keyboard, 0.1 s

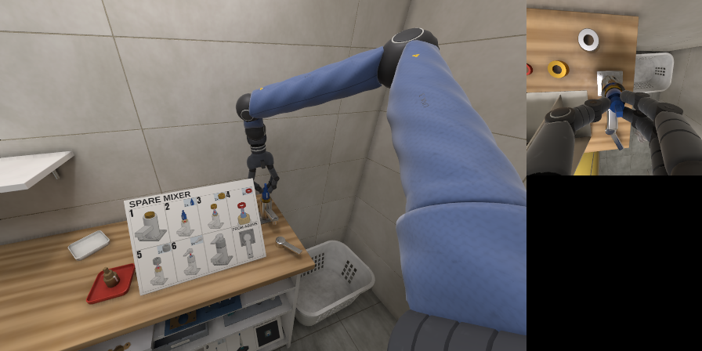R 4 450 709, 13 99 2, 95 -13 28, 14, tips 0 -17 175, 15 19 177, -15 20 178. Base. Camera 615, 0 48 88, 100 0 0

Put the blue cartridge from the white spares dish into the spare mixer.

> f3 x14
